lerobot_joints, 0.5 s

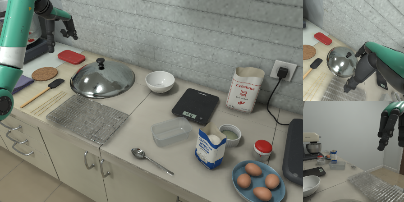R joints -13 34 104 -8 -102 9, 731 139 305, 0 0 -100, 100 0 0, 83, tips 21 -14 152, 22 125 154, 9 54 95. Camera 79 -635 754, 68 37 -63, 48 -88 1
{"j1.pos": -12.6, "j2.pos": 33.9, "j3.pos": 104.2, "j4.pos": -7.7, "j5.pos": -101.6, "j6.pos": 8.6, "grip.pos": 69, "thumb_x.pos": 21.4, "thumb_y.pos": -13.7, "thumb_z.pos": 151.9, "index_x.pos": 21.9, "index_y.pos": 124.6, "index_z.pos": 154.4, "middle_x.pos": 8.6, "middle_y.pos": 54.0, "middle_z.pos": 95.0}

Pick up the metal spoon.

{"j1.pos": -10.6, "j2.pos": 32.2, "j3.pos": 106.1, "j4.pos": -6.5, "j5.pos": -101.7, "j6.pos": 7.1, "grip.pos": 46, "thumb_x.pos": 21.6, "thumb_y.pos": 8.5, "thumb_z.pos": 153.2, "index_x.pos": 21.1, "index_y.pos": 107.8, "index_z.pos": 154.6, "middle_x.pos": 8.3, "middle_y.pos": 53.9, "middle_z.pos": 93.0}
